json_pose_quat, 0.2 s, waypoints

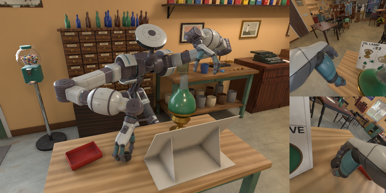R 675 -486 35, 0 0 -100, 41 -91 0, 45, tips 22 22 153, 30 88 154, 6 88 154. L 613 110 375, 20 -32 -93, -86 -51 -1, 97, tips 21 1 153, 30 -116 155, 6 -117 154. Camera 1325 -767 676, -78 48 -41, 52 85 -1
{"right": {"position": [0.675, -0.486, 0.035], "rotation": [0.002, 0.978, 0.209, -0.001], "gripper": 0.045, "thumb": [0.022, 0.022, 0.153], "index": [0.030, 0.088, 0.154], "middle": [0.006, 0.088, 0.154]}, "left": {"position": [0.613, 0.110, 0.375], "rotation": [0.091, 0.853, -0.486, 0.168], "gripper": 0.097, "thumb": [0.021, 0.001, 0.153], "index": [0.030, -0.116, 0.155], "middle": [0.006, -0.117, 0.154]}}

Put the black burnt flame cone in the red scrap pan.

{"right": {"position": [0.668, -0.495, 0.066], "rotation": [0.001, 0.979, 0.203, -0.001], "gripper": 0.031, "thumb": [0.022, 0.038, 0.151], "index": [0.030, 0.079, 0.153], "middle": [0.006, 0.082, 0.153]}, "left": {"thumb": [0.022, 0.001, 0.153], "index": [0.030, -0.117, 0.155], "middle": [0.005, -0.117, 0.154]}}
